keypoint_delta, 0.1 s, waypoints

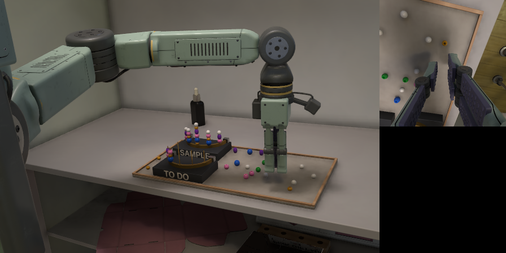R 156 361 801, -1 100 0, -30 0 -95, 16. Base. Camera 431, -3 32 95, 100 8 0

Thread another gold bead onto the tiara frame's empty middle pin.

R510517491501499501504500500 B500500500
